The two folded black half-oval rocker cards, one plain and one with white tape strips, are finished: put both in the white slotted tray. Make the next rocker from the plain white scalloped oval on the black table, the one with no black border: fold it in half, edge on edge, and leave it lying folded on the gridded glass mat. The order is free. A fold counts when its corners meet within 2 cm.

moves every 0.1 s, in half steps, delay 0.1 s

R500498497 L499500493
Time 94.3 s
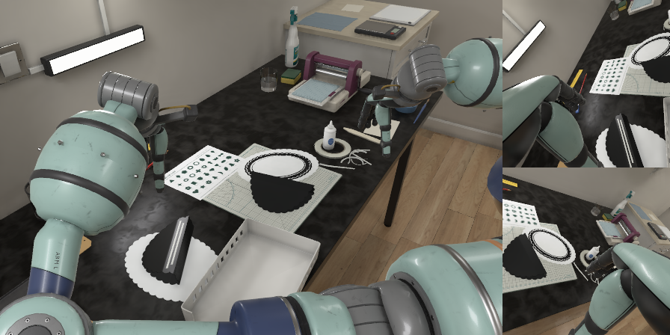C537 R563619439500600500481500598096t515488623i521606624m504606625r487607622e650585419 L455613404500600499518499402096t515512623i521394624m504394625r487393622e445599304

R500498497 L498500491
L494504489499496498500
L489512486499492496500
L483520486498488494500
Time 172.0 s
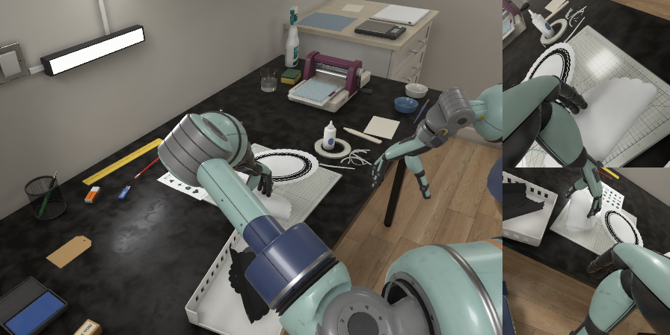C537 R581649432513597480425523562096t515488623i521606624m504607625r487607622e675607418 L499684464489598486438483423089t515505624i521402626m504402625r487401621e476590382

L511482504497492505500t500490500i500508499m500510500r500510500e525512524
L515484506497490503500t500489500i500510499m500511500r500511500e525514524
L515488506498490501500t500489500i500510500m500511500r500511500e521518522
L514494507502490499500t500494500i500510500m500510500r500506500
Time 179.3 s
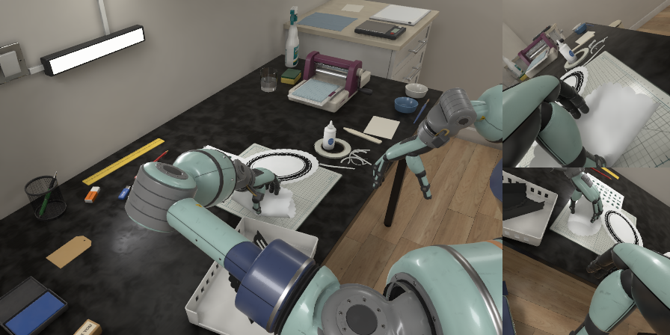C537 R581649432513597480425523562096t515488623i521606624m504607625r487607622e676607418 L506689467511598515443518420065t515492624i521412625m504412625r487411622e462605372

L500476490t500493500i500507500m500507500r500507500
L494450484494498499500t500491500i500510500m500510500r500510500
L484434471485494504500t500489500i500511500m500511500r500511500
L466442465476492509500t500490500i500512500m500511500r500512500
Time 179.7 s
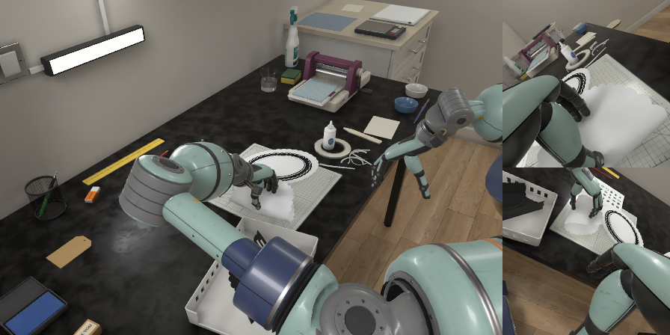C537 R581650433513597480425523562096t515488623i521606624m504607625r487607622e676607418 L505683465510599511443515419050t515485624i521420625m504420625r487419622e461601371

L443468469472492510500t500491500i500512500m500512500r500512500
L431492476471490509500t500498500i500504500m500501500r500506500e506508511
L432506483475492508500t501484496i500509498m500505498r500506500e500534516
L443508487479494507500t500501500i500502500m500502500r500501500e500544518
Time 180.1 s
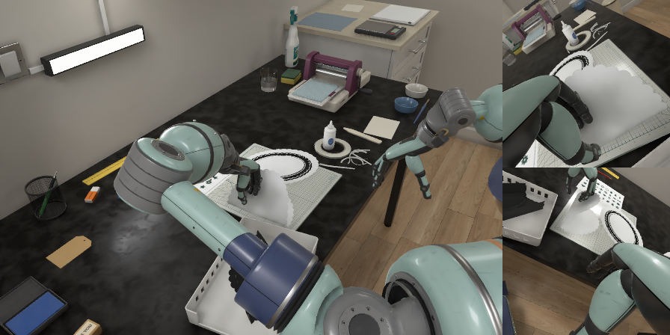C537 R581649432513597480425523562096t515488623i521606624m504607625r487607622e676607418 L493677458504600492449495414031t515476624i521431625m504430625r487431622e462592368

L457504489485494507500t500498500i500503500m500505500r500502500e506534523
L477500491491496505500i500499501m500499501r500502500
L492498494t501483496i500509498m500503499r500504500
Lt500500501i500501500m500501500r500501500
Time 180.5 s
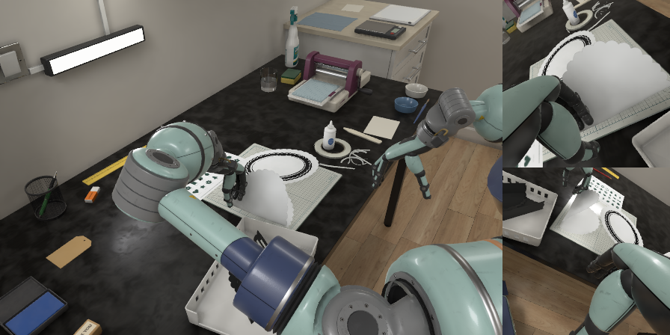C537 R581649432513597480425523562096t515488623i521606624m504607625r487607622e676607418 L485678456501598482452485414024t515473624i521434625m504433625r487434622e460596368

Lt500497500i500502500m500502500r500501500
Lt499508502i500495501r500498500
L503500500
L507514515500504503500
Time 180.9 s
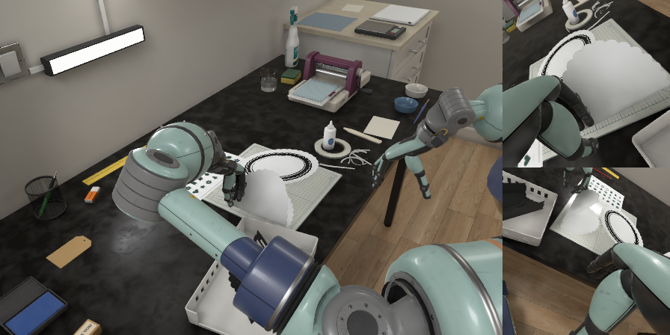C537 R581649432513597480425523562096t515488623i521606624m504607625r487607622e676607418 L485678456501598482452485414019t515470624i521436625m504435625r487435622e460596368

L510530525500506503500
L511542520
L506542508
L502532499
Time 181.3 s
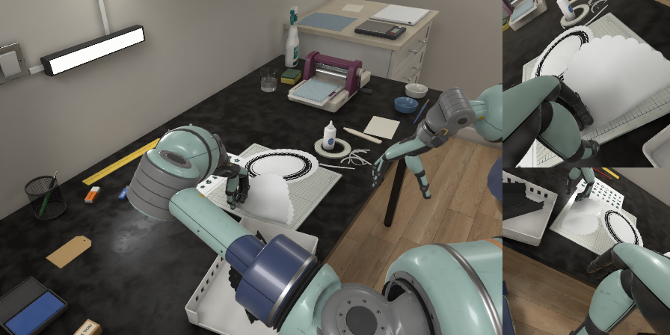C537 R581649433513597480425523562096t515488623i521606624m504607625r487607622e676607418 L486685461500598482449484415022t515472624i521434625m504435625r487434622e463600373

L501522494
L501512494
Lm499499501
hold
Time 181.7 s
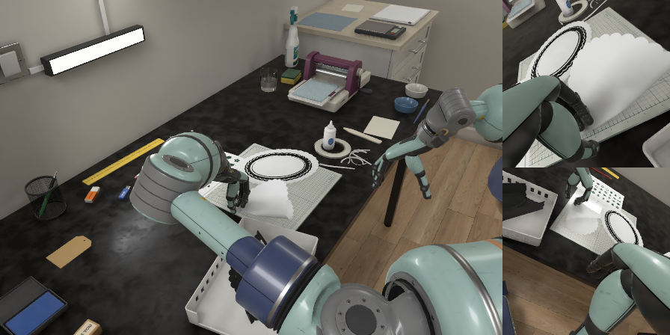C537 R581649432513597480425523562096t515488623i521606624m504607625r487607622e676607418 L486689461500598482449485415021t515472624i521435625m504436625r487434621e464603374

hold
L499504496i500500501r501500500
L499508496m500498501
L501514494m500497501
L501516494
L501516494i500498500m500495502
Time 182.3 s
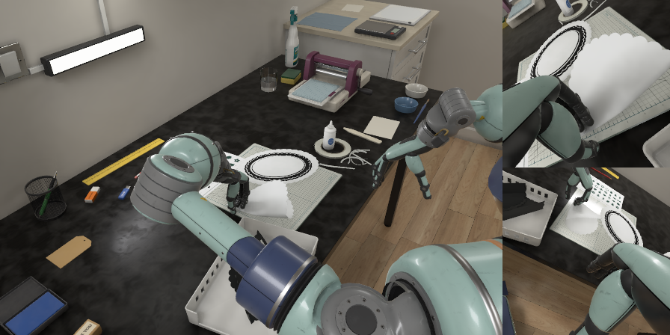C537 R581649432513597480425523562096t515488623i521606624m504607625r487607622e676607418 L487690462500599483449485415020t515472624i521437625m504437624r488435621e464603375

L499516493i500497501r499499501
Li500496501m500494503r499498501
Li500495501m500493503
Lm500492504
L498508491i500494501m500491504r500497501
L497484490
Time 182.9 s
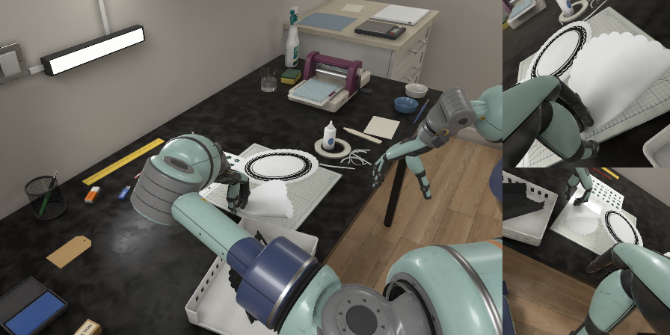C537 R581649432513597480425523562096t515488623i521606624m504607625r487607622e676607418 L487690462500599483449486415019t515472624i521437625m504438624r488435621e464604375

L494456487m500491503
L493432479
L500424472i500502500m500502499r500501499e494478487
L525444461i500503499m500505498e494484487
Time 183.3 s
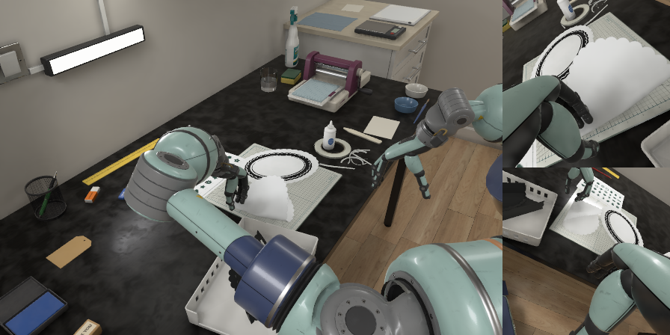C537 R581650433513597480425523562096t515488623i521606624m504607625r487607622e676607418 L486682460500598482449484415027t515472624i521432626m504429628r488433622e462599371

L550472454m500506498e499486493
L566492451498502501500
L569496451
L566498454
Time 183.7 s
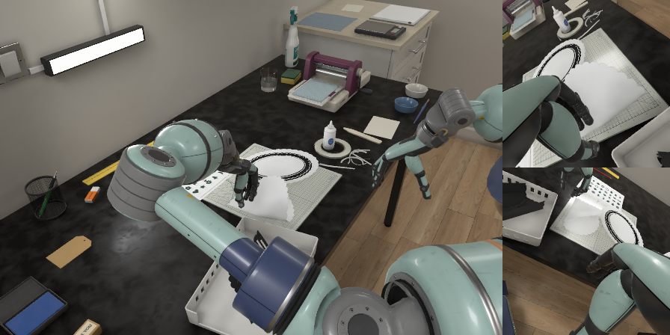C537 R581649432513597480425523562096t515488623i521606624m504607625r487607622e676607418 L494675451499598482449484415023t515472624i521435625m504434626r488434621e460592365

L557498459497500500500
L545500466e530472524
L532498476e534470526
L517498489
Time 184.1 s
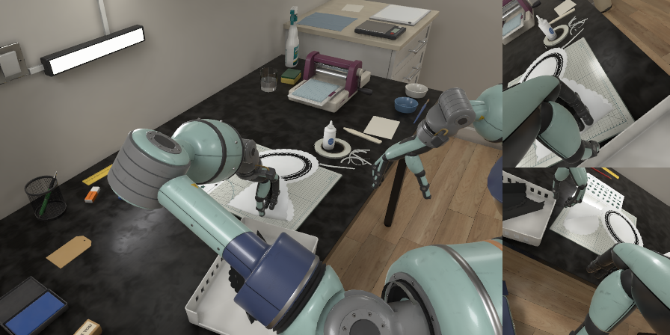C537 R581649432513597480425523562096t515488623i521606624m504607625r487607622e676607418 L506675443499598481449483416022t515472624i521435625m504435625r488434621e463584365

hold
hold
hold
hold
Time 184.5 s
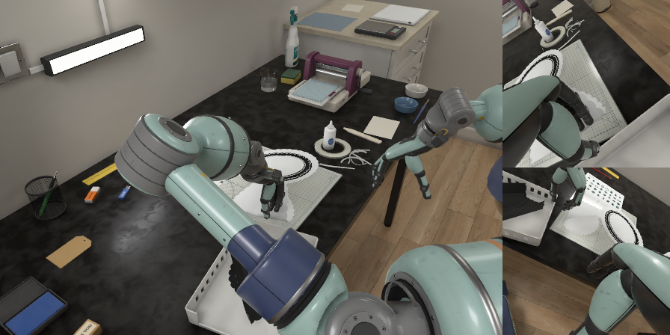C537 R581649432513597480425523562096t515488623i521606624m504607625r487607622e676607418 L508675442499598481449483416022t515472624i521435625m504435625r488434621e465581365

L502496496
hold
hold
L500498497
hold
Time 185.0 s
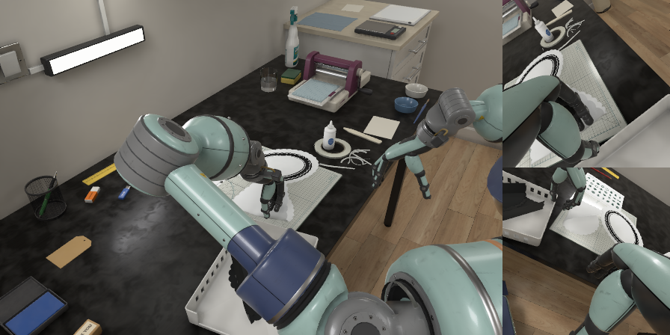C537 R581649432513597480425523562096t515488623i521606624m504607625r487607622e676607418 L508675442499598481449483416022t515472624i521435625m504435625r488434621e465581365

hold
L502500499
L506514508501498502500
L512530518503498500500
L514540520503498500500e526530551
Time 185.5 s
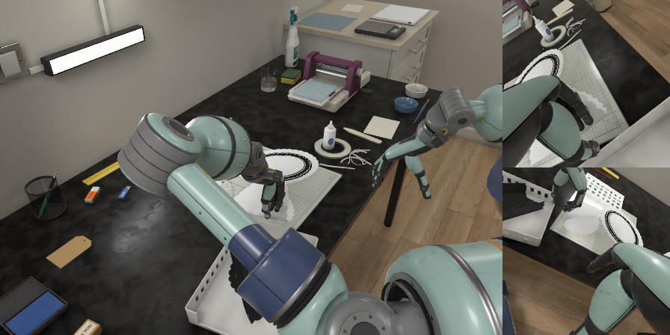C537 R581649432513597480425523562096t515488623i521606624m504607625r487607622e676607418 L509677444499598481450483415022t515472624i521435625m504435625r488434621e466581367

L511544514
L506538508
L503534500
L502526499
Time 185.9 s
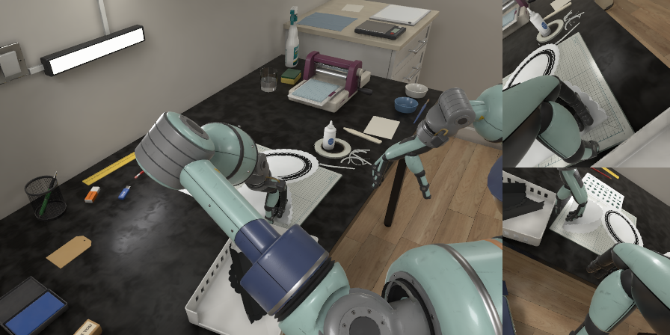C537 R581649432513597480425523562096t515488623i521606624m504607625r487607622e676607418 L511686447499598482450484415022t515472624i521435625m504435625r488434621e470585373

L500522497i500499501
hold
Lm500498501
L499508493
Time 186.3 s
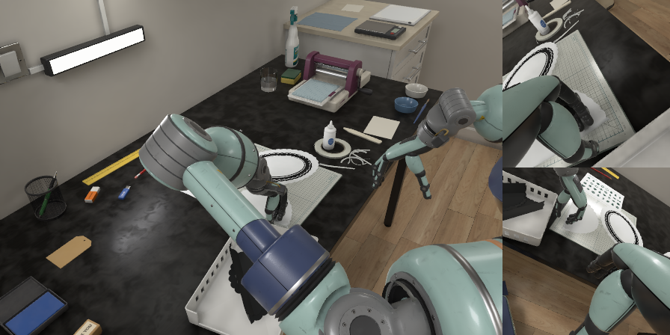C537 R581649432513597480425523562096t515488623i521606624m504607625r487607622e676607418 L511688448499599483450485415022t515472624i521435625m504436624r488434621e470586375

Lm500498502
hold
L499508493
L499514493m500498502
L499518493
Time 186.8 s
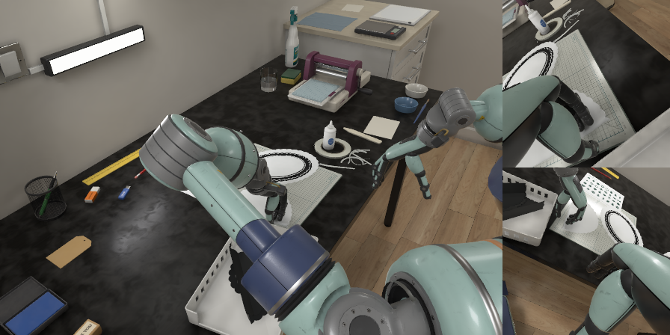C537 R581649432513597480425523562096t515488623i521606624m504607625r487607622e676607418 L511689448499599483450485415022t515472624i521435626m504435625r488434621e471587375

L498518491m499497502
L497518490
Li501497500m499495502
Lm499494503
Li501497501
hold
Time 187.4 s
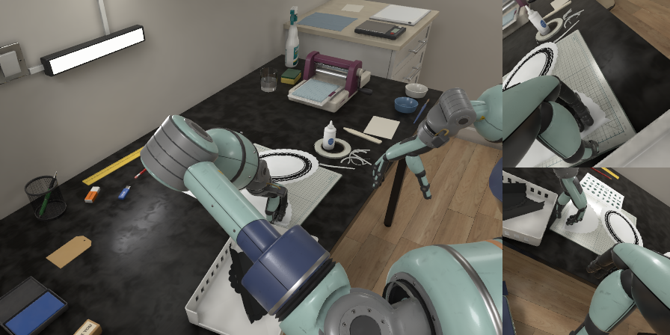C537 R581649432513597480425523562096t515488623i521606624m504607625r487607622e676607418 L511689448500599484450486414021t515472624i521435625m504437624r488434621e471587376

L494500487i500497501m500493504
L492472484
L488446482m500494503
L478428482i500501500m500498501
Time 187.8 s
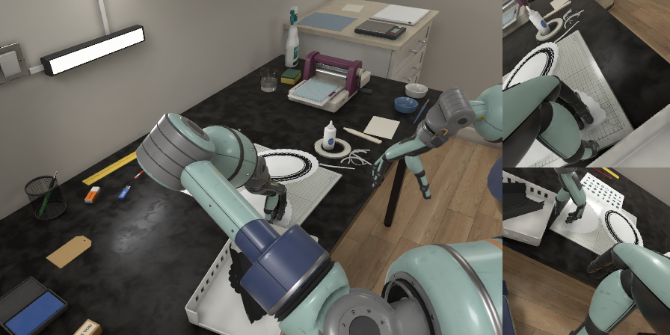C537 R581650433513597480425523562096t515488623i521606624m504607625r487607622e676607418 L510686447499598482450484415025t515472624i521432626m504431627r488434621e470585374

L465440492i500502499m500503498
L448470512497498500500m500505498
L443494521m500504498
L453502521
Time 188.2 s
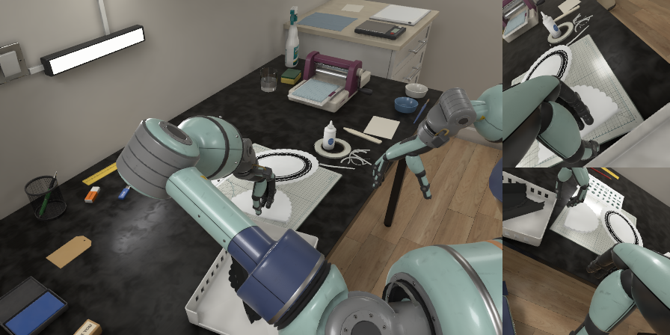C537 R581649432513597480425523562096t515488623i521606624m504607625r487607622e676607418 L501676447500598481451484414023t515472624i521434625m504433626r488434621e465583367

L473500512
L488498502
hold
hold
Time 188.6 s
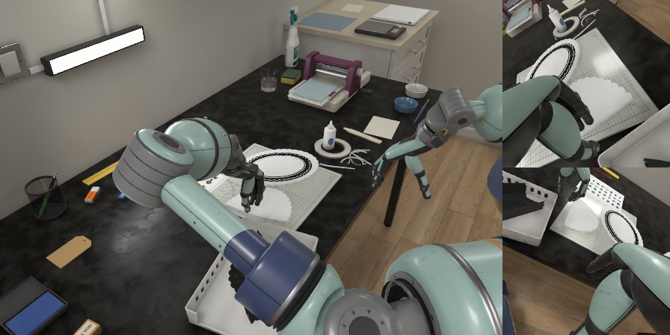C537 R581649432513597480425523562096t515488623i521606624m504607625r487607622e676607418 L496677450500598481451483415023t515472624i521434625m504434626r488434621e463588367

hold
hold
L497472500t500502500i500498501m500498500r500498500
L489444499t500506500i500494501m500494500r500494500
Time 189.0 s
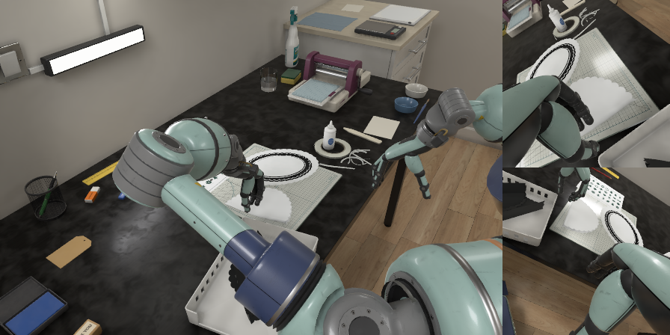C537 R581649433513597480425523562096t515488623i521606624m504607625r487607622e676607418 L496677450500598481451483415023t515472624i521434625m504434625r488434621e463588367

L471428493500500500500t501509500i500491500m500491500r500491500e487512490
L454432481t501511500i500490500m500489500r500489500e475524479
L436444470t500511500i500489500m500489500r500489500e470528470
L430456462t500512500i500489500m500489500r500489500e469534469
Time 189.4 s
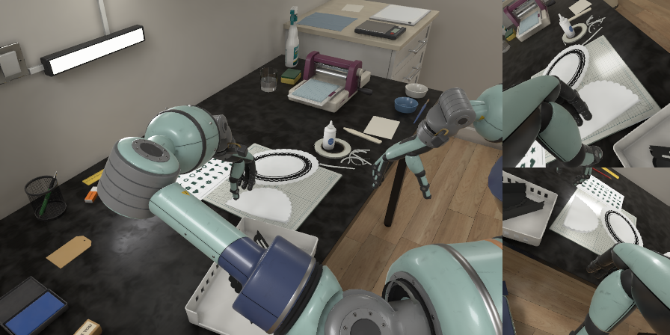C537 R581649432513597480425523562096t515488623i521606624m504607625r487607622e676607418 L489663448500598481450483415043t515482624i521424626m504424626r488423621e459587360

L435470462t500512500i500489500m500489500r500489500e474536475
L445478468t500512500i500489500m500489500r500489500
L458482475t500511500i500489500m500489500r500489500
L473486483t500511500i500489500m500489500r500489500
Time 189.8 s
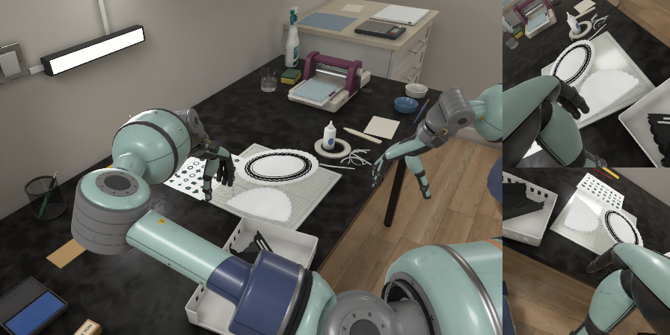C537 R581649432513597480425523562096t515488623i521606624m504607625r487607622e676607418 L476657442500598481451484415071t515496625i521410626m504410626r488410621e451593349

L485492489t500511499i499492500m500489499r500489500
Lt500511499i500490499m500489500r500490500
Lt500511497i500489497m500489498r500489498
Lt500511495i500488495m500489496r500489496
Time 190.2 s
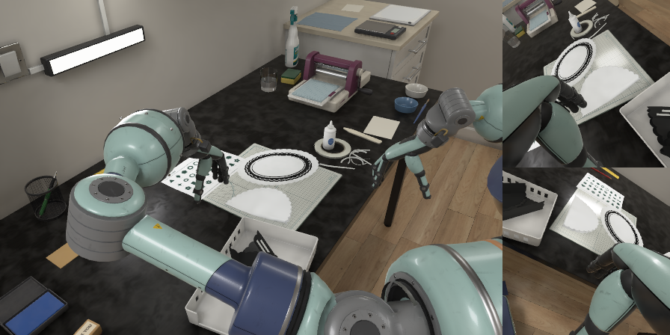C537 R581649432513597480425523562096t515488623i521606624m504607625r487607622e676607418 L473655440500598481450483415096t515510624i521397625m504396625r487396622e450593347

Lt500510495i500490495m500490495r500490495
L502498496i500494496
Lt502505498
hold
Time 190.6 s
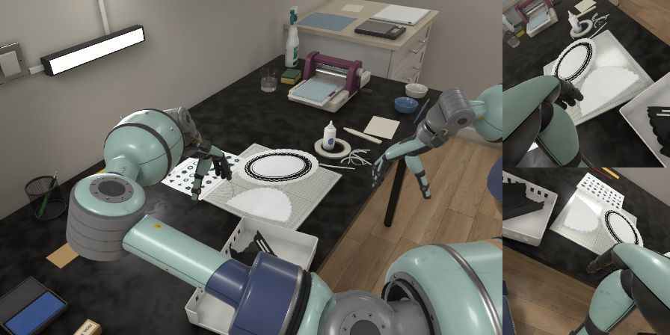C537 R581649432513597480425523562096t515488623i521606624m504607625r487607622e676607418 L473656440500598481450483415096t515521619i521386620m504385621r487385617e450593347

Lt502501500
Lt500499500
Lt498498500
hold
